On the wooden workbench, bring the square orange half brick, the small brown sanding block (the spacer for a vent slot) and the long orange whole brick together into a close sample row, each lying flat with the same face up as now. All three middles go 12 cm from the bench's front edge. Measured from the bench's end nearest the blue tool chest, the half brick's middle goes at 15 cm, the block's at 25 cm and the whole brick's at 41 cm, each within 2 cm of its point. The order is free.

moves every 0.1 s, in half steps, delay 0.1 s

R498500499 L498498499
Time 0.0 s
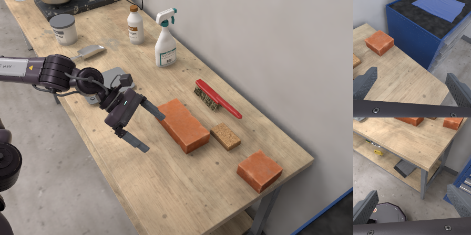C547 R450664281522567571596500471110e391653180 L485668391575561473469497405110e358636423

R496504498 L498504499
R496518498e500518500 L496518498e502518501
R498534499e502536501 L496534498e502536501
R498544499e502546501 L497544501e502544501
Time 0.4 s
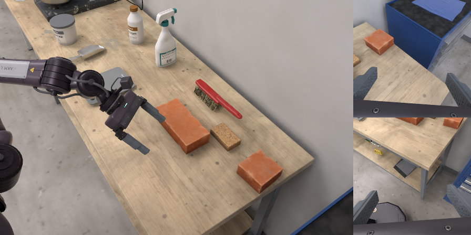C547 R450667280522567571596500471110e390655180 L485671390575561473469497405110e358637423

R497544501e500544500 L498542499e502542501
R496538500e502542501 L498536499e502542501
R496522498e504528502 L496522500e502530501
L496506500
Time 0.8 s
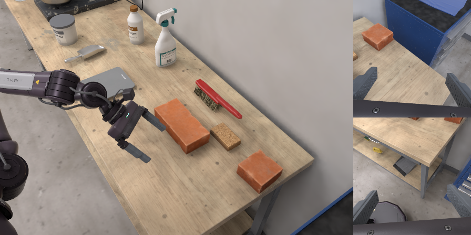C547 R450676281522567571596500471110e390665180 L485680390575561473469497405110e358647423

hold
hold
hold
hold
L512512512504502502480
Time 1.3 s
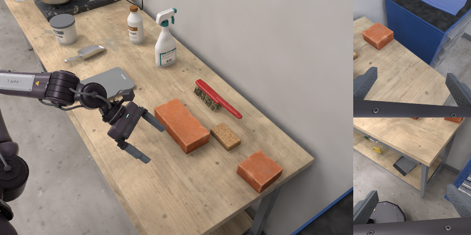C547 R450676281522567571596500471110e391666180 L485680391575561473469497405110e358648423

L528524526506502505500
L545538540509504509500
L558548551513504510500
L566556558515504511500
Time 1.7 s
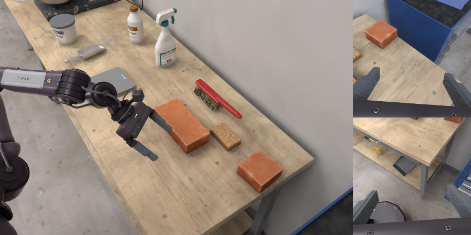C547 R449676280522567571596500471110e391666180 L491685396572565475467500406095e366646425

L568558559516504509500
L567556561517506510500
L567554561517506512500
L566554558515504511500
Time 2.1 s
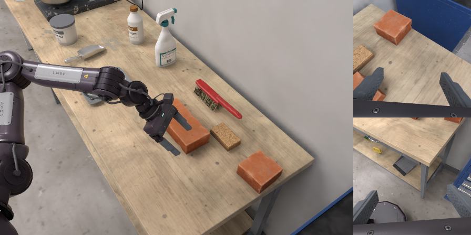C547 R450676281522567571596500471110e391666180 L507698409565573480462508408090e385644429

L564552558516504509500
L557548554516504509500
L551542547514504508500
L548538544512504508500
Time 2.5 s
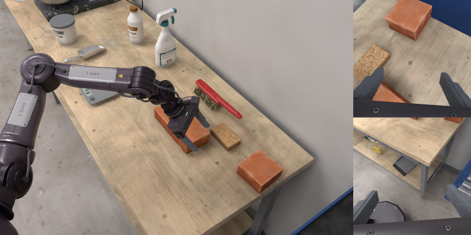C547 R450676281522567571596500471110e391666180 L521710422558581486458514410090e405647429

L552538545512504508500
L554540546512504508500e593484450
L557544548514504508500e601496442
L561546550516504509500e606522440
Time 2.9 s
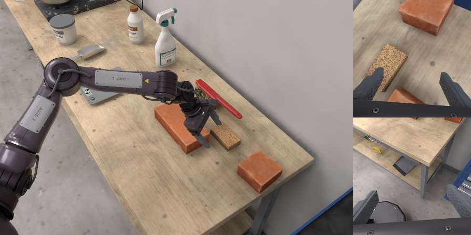C547 R450676281522567571596500471110e390666180 L533720433551585491454519413090e422644421

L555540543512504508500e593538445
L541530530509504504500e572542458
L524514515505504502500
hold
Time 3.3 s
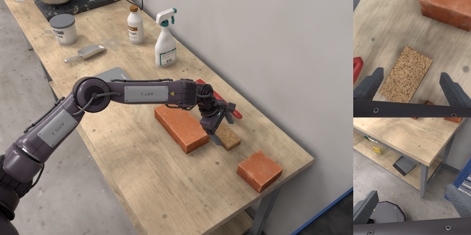C547 R450676281522567571596500471110e390666180 L545730443545589498450523417090e441651410

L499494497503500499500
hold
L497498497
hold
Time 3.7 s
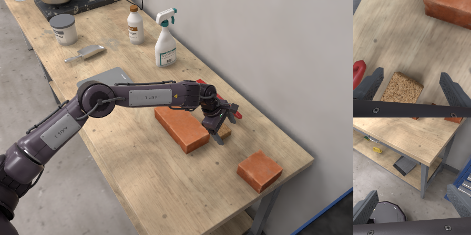C547 R449676281522567571596500471110e390666180 L546730443545589499449524417090e443652409

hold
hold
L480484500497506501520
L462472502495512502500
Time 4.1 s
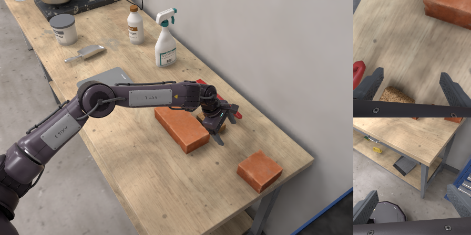C547 R450676281522567571596500471110e390666180 L546730443545589499449524417090e443652409

L441460504495520502500
L427456506494526504500
L415462508493528506500
L408474509492530507500
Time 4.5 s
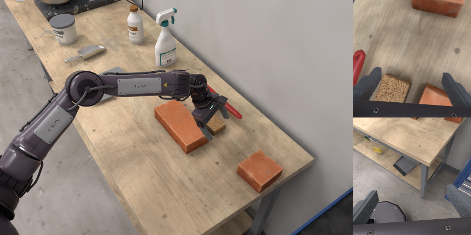C547 R450676281522567571596500471110e390666180 L535723445542590489438520424104e434645414

L407490511492530507500
L412502511493528506500
L427510506493522506500
L446512504496516505500
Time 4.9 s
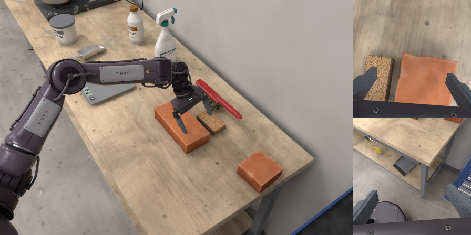C547 R450676281522567571596500471110e390666180 L516721447535591476422514439110e423640419

L469506501
L487500499499504502500
hold
L498498499500500500500
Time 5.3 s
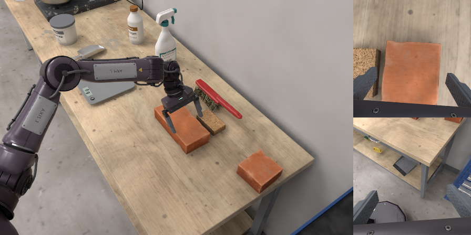C547 R450676281522567571596500471110e390666180 L509723448531591471417511445110e420640420

hold
L501508494
L502520490
L501526492
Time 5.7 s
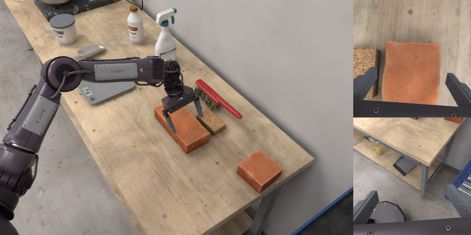C547 R450676281522567571596500471110e390666180 L509723448531591471417511445110e420640420

L501522498
L503512503
L506504505
L505508502498500505500
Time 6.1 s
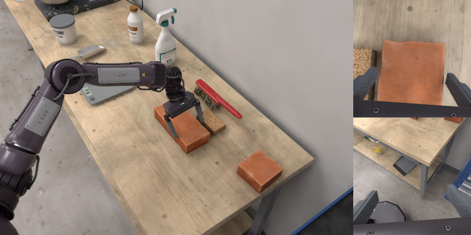C547 R450676281522567571596500471110e390666180 L510729447531591471417510445110e422643421

L504518502494500508500
L500528500493500510500
L496534498496498509480
L496524498
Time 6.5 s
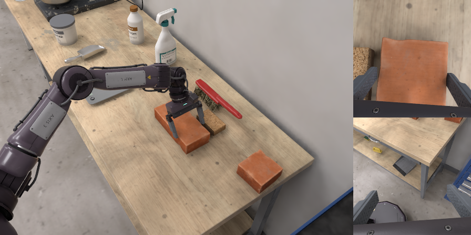C547 R449676280522567571596500471110e391666180 L511732448524591467416502445110e428648420

L496508498
hold
hold
hold
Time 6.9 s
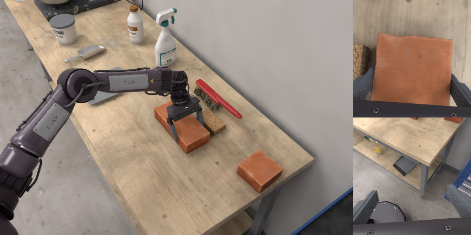C547 R449676281522567571596500471110e390666180 L511736448522591466417500444108e429650420

hold
L498498499
L498498499500500500500
hold
hold
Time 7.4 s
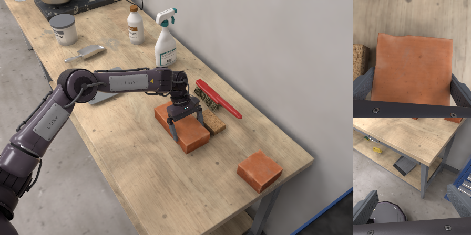C547 R449676280522567571596500471110e390666180 L511736448523591466417500445108e429650420

L480498491
L460498482
L438496472
L423498465e433468516
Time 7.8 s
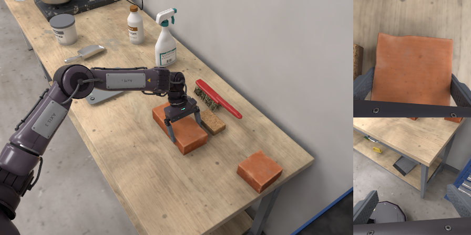C547 R450676281522567571596500471110e390666180 L507736446522591466416500445108e426647421

L419498461e431472517
L424498464e436472511
L428498465e439472503
L428498465
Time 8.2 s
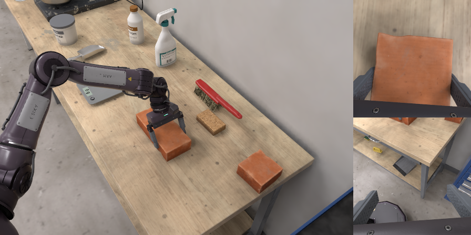C547 R449676281522567571596500471110e390666180 L491736439522591466416500445108e411639423

L426498464498496499500
L423498465
L425498466500496500500
L427498467500496500500
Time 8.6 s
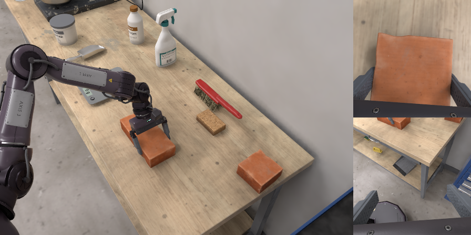C547 R450676281522567571596500471110e390666180 L477736432523591466417500444108e398633422

L436498471
L448498474500496500510
L468498483
hold
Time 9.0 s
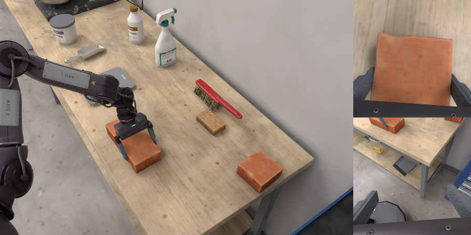C547 R450676281522567571596500471110e390666180 L465736426524591466418500443108e388628419

hold
hold
hold
hold
L494474504500502500500
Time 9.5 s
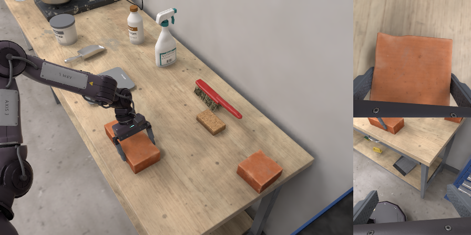C547 R450676281522567571596500471110e391666180 L465736426524591467418500442110e387628419

L494450508500504500479
L503434517503498497500
L518436523503492497500
L553454537504486495500
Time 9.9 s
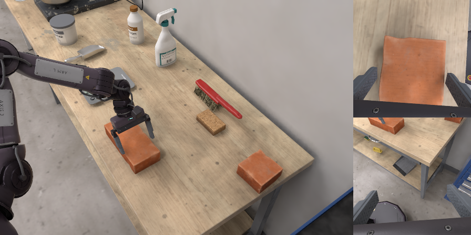C547 R449676280522567571596500471110e391666180 L465726429525591468419502442110e385625416

L582486542504482495500
L598500546505480494500
L598500546506480492500
L594496545508480493500
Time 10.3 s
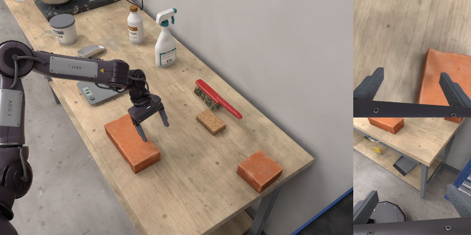C547 R450676281522567571596500471110e391666180 L483722438532591474427506432089e393628419

L592496544508480493500
L592498544508480493500
L594502545508480493500
L593508547508480493500
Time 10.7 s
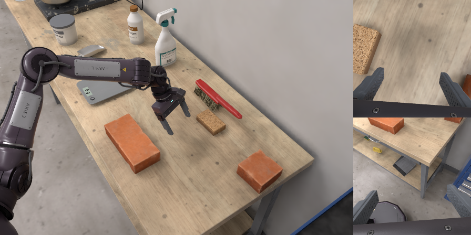C547 R449676280522567571596500471110e390666180 L504722448539591484438513422089e407635422

L591514546506480492500
L588518542506480492500
L581522539508482493500
L567522532508484493500
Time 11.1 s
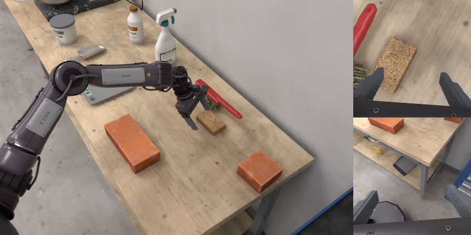C547 R450676281522567571596500471110e391666180 L525726458545589494451519415089e424644420

L548518524505488494500
L524506511
hold
L499496497
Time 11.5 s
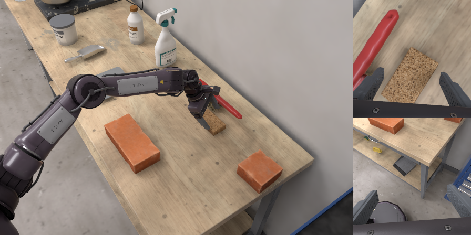C547 R450676281522567571596500471110e390666180 L533730463547588499458522412089e434653417

hold
hold
hold
hold
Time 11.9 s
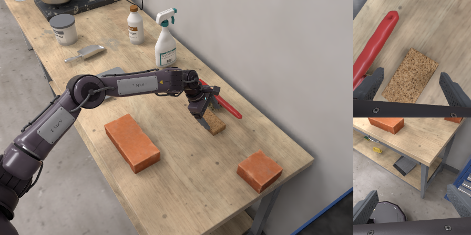C547 R450676281522567571596500471110e390666180 L534730462547588500458522412089e434653417

L495494496
L494492495
hold
hold
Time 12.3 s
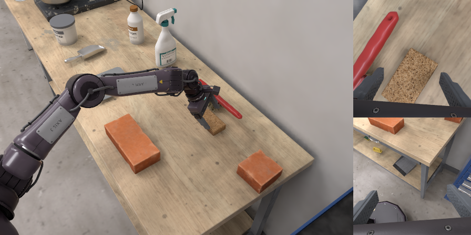C547 R450676281522567571596500471110e390666180 L533729462548588500458522412089e434652417

hold
L501514498
L505530498
L507538499
L507534499500500500460
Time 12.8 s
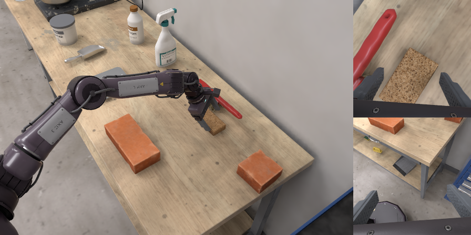C547 R450676281522567571596500471110e390666180 L534733462547588500458522412089e436654417

L503520499500500500460
L499506497500500500460
hold
L495494496
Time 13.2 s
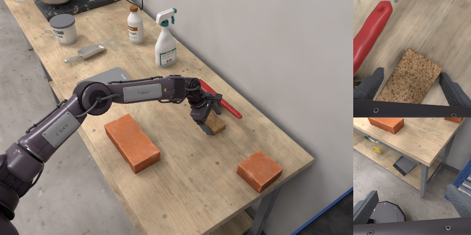C547 R450676281522567571596500471110e390666180 L536739462547588499458522412089e438659417

L495494496500500500461
hold
L496494498
L496490498
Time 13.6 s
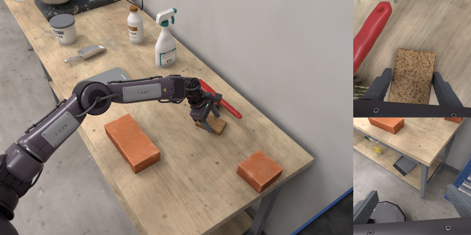C547 R450676281522567571596500471110e390666180 L536738462547588499458522412065e438658417

L498480499
L496470498
L497476497
hold
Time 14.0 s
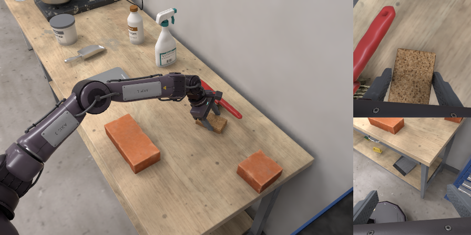C547 R450676281522567571596500471110e390666180 L536735462547588499458522412065e437656416

L496498498
hold
hold
hold
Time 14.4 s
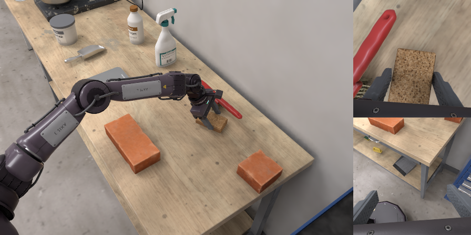C547 R450676281522567571596500471110e390666180 L536734462547588499458522412065e437656416

L486496478501492498500
L475496458501482498500
L462494439502474501500
L454494427501468503500
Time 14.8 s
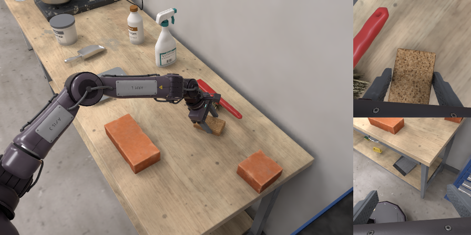C547 R450676281522567571596500471110e390666180 L533734456548588504466523409065e433651418

L451496419500464500500e455468512
L451498419500464500500
L451498419499464502500
L451498419499464502500
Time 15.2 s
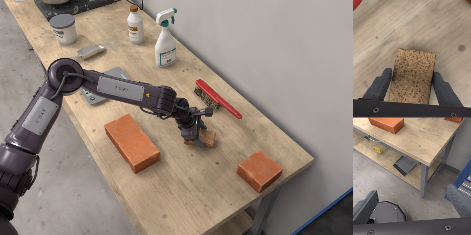C547 R449676281522567571596500471110e390666180 L522734439545588517492523403065e422643421

L452498417500464500500
L449498418500462500500
L449498420500462500500
L445498422500464500500
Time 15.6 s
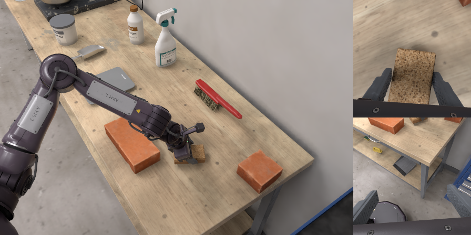C547 R450676281522567571596500471110e391666180 L512734421538588529519523405065e420638419

L438500434499464502500
L427498447499464502500
L416498462499464502500
L410500475500464500500
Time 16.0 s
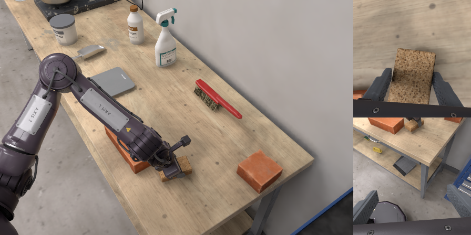C547 R450676280522567571596500471110e391666180 L498734408529588538544523413064e423635415

L423506485500470500500
L442512491499478502500
L467520496499488502500
L487524499500496500514
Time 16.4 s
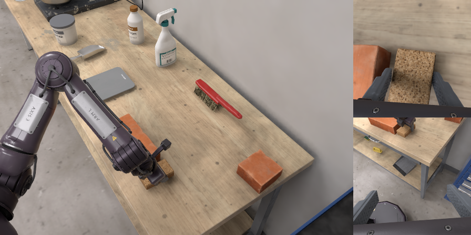C547 R449676280522567571596500471110e391666180 L483735405521588543560523423064e421634415

hold
L498502499
hold
hold
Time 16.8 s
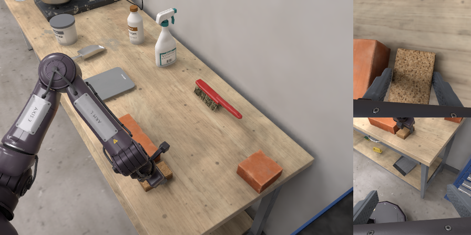C547 R450676280522567571596500471110e391666180 L483738405521588543561523424071e423635415

hold
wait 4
L499500502
hold
hold
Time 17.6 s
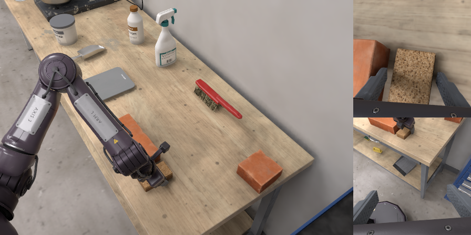C547 R450676280522567571596500471110e391666180 L483738405521588543561523424078e423635415

hold
L495478496
L493456492
L492438488e477468487
L492428488e471450472
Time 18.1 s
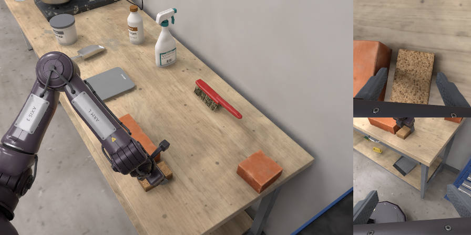C547 R450676281522567571596500471110e391666180 L482734405521588543561523424078e421633415

L494420489e467452472
L495420491e466466482
L495432496
L496450498
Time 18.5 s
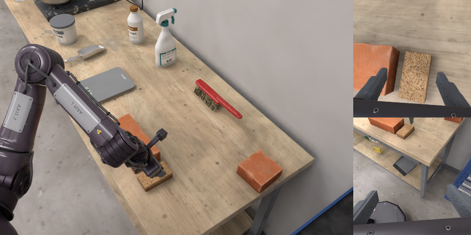C547 R449676280522567571596500471110e391666180 L481718402521588543561523424078e413624411

L498474499
L498492499
hold
hold
